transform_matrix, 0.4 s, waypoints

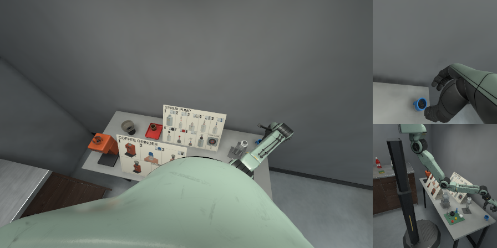R 634 -433 140, -1 0 -100, 86 -51 -1, 58, tips 19 18 149, 31 94 150, 8 95 150, -14 48 79. Base. Head 12 57. Camera 98 14 961, 53 11 -84, 20 -98 0
matrix: 0.506 0.862 -0.013 0.634 0.862 -0.506 0.002 -0.433 -0.005 -0.012 -1.000 0.140; gripper: 0.058; thumb: 0.019 0.018 0.149; index: 0.031 0.094 0.150; middle: 0.008 0.095 0.150; ring: -0.014 0.048 0.079
base: 0.000 0.000 0.000
head: 0.201 1.000

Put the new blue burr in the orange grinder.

matrix: 0.510 0.860 -0.004 0.635 0.860 -0.510 -0.005 -0.432 -0.006 -0.001 -1.000 0.094; ring: -0.014 0.049 0.079
head: 0.200 0.998
